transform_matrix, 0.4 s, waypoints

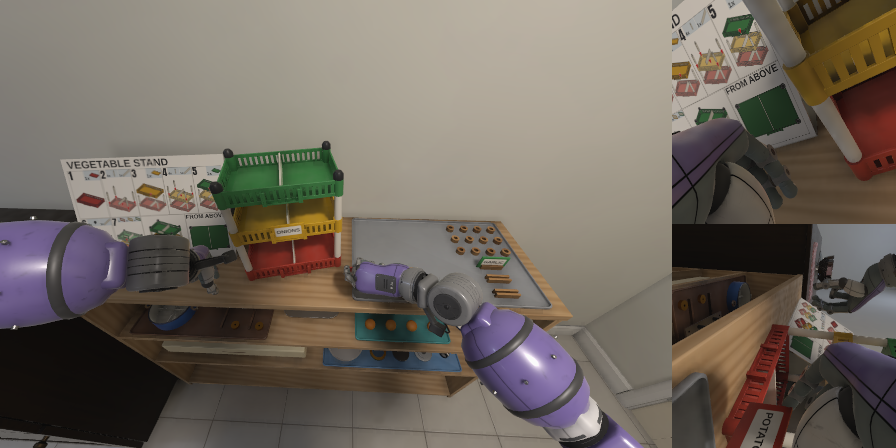R 458 13 91, 80 29 -53, -30 95 6, 51, tips 15 -1 125, 16 85 126, 6 46 63, -10 42 56. L 350 345 97, 0 0 -100, -77 -64 0, 26, tips 15 -26 124, 23 -68 125, 6 -67 126, -10 -40 66. Base. Head 11 42. Camera 113 15 539, 73 14 -67, 19 -98 0
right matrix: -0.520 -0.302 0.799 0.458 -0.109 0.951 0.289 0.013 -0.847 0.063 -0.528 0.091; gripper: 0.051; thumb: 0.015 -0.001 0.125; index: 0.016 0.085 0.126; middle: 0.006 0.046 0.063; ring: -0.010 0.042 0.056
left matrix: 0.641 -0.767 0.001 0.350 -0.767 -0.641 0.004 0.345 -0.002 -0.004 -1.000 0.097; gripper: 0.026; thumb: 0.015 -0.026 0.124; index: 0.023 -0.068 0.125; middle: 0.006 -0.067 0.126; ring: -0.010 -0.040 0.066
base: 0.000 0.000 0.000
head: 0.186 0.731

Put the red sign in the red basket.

right matrix: -0.452 -0.381 0.806 0.437 -0.112 0.921 0.373 0.168 -0.885 0.079 -0.459 0.088; gripper: 0.036; thumb: 0.015 0.011 0.126; index: 0.016 0.072 0.125
left matrix: 0.641 -0.767 0.001 0.350 -0.767 -0.641 0.003 0.345 -0.002 -0.003 -1.000 0.097; ring: -0.009 -0.040 0.066
